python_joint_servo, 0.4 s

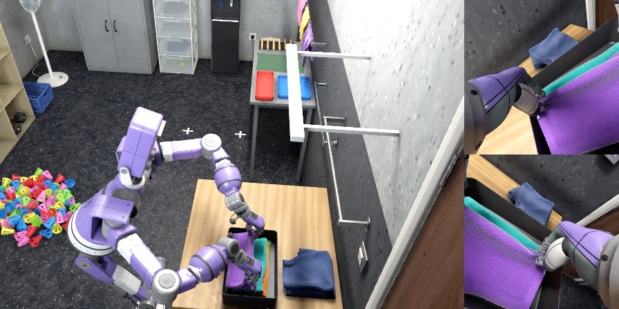R joints 103 47 -86 99 51 -67 61, 586 -176 892, -7 0 -100, 100 -2 -7, 0, tips 15 36 124, 22 52 126, 4 51 124, -13 47 122. L joints 121 23 -111 91 58 -61 81, 590 33 892, -6 0 -100, -100 2 6, 3, tips 15 -36 124, 22 -54 127, 5 -55 127, -12 -47 121. Torso joints 416. Base. Camera 567 -1135 2391, -5 75 -66, 100 9 2
right.servo_j([1.805, 0.812, -1.507, 1.725, 0.889, -1.164, 1.058])
right.gripper.move(0.000)
right.move_thumb(0.015, 0.036, 0.124)
right.move_index(0.022, 0.052, 0.126)
right.move_middle(0.004, 0.051, 0.124)
right.move_ring(-0.013, 0.047, 0.122)
left.servo_j([2.111, 0.399, -1.931, 1.591, 1.014, -1.067, 1.410])
left.gripper.move(0.003)
left.move_thumb(0.015, -0.036, 0.124)
left.move_index(0.022, -0.054, 0.127)
left.move_middle(0.005, -0.055, 0.127)
left.move_ring(-0.012, -0.047, 0.121)
torso.move(0.416)
base.move(0.000, 0.000, 0.000)

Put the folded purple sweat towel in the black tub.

right.servo_j([1.764, 0.726, -1.513, 1.537, 0.881, -1.074, 0.991])
right.move_thumb(0.020, 0.072, 0.106)
right.move_index(0.019, 0.027, 0.113)
right.move_middle(0.005, 0.041, 0.119)
left.servo_j([2.044, 0.330, -1.950, 1.397, 1.024, -0.970, 1.334])
left.gripper.move(0.000)
left.move_thumb(0.020, -0.072, 0.106)
left.move_index(0.019, -0.029, 0.115)
left.move_middle(0.005, -0.040, 0.119)
left.move_ring(-0.012, -0.048, 0.121)
